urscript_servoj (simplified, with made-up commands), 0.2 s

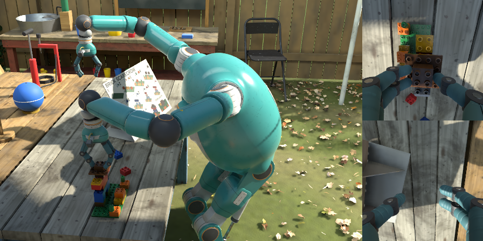R joints 130 90 -90 87 108 -98 43, 522 -397 280, 1 0 -100, 95 -32 1, 54, tips 0 -36 146, 12 35 147, -12 34 146. L joints 102 68 -65 98 -85 96 35, 523 219 156, -4 1 -100, 94 -33 -4, 33, tips 0 25 145, 12 -25 146, -12 -25 146. Torso joints 389. Base. Camera 542 1441 887, -22 -87 -43, -97 25 0
right: servoj([2.2610, 1.5669, -1.5719, 1.5157, 1.8855, -1.7027, 0.7562])
right: rq_move(146)
right: set_thumb([0.000, -0.036, 0.146])
right: set_index([0.012, 0.035, 0.147])
right: set_middle([-0.012, 0.034, 0.146])
left: servoj([1.7875, 1.1842, -1.1312, 1.7176, -1.4798, 1.6751, 0.6080])
left: rq_move(189)
left: set_thumb([0.000, 0.025, 0.145])
left: set_index([0.012, -0.025, 0.146])
left: set_middle([-0.012, -0.025, 0.146])
set_torso([0.389])
set_base([0.000, 0.000, 0.0000])

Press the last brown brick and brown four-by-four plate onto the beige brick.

right: rq_move(147)
left: rq_move(147)
left: set_thumb([0.000, 0.036, 0.145])
left: set_index([0.012, -0.034, 0.146])
left: set_middle([-0.012, -0.035, 0.146])
set_base([0.000, 0.000, 0.0001])
